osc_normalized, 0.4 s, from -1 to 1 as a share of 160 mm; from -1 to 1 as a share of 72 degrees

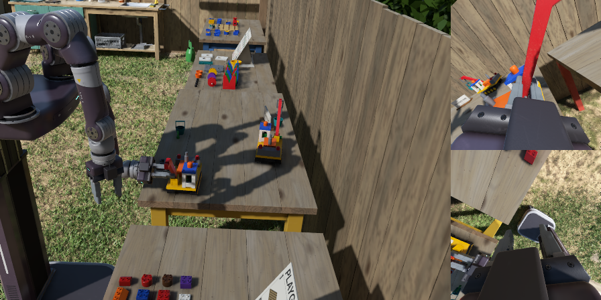R 343 -290 981, 0 1 -100, -75 -67 0, 56. L 504 -24 912, 100 -6 0, -4 -74 -67, 17. Base. Camera 680 -1305 1677, 1 89 -46, 100 1 4

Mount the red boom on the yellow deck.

[0.000, 0.000, 0.000, 0.000, 0.000, 0.000, -0.18, 0.000, -0.005, -0.038, 0.000, 0.000, 0.000, 1.00, 0.000, 0.000, 0.000]
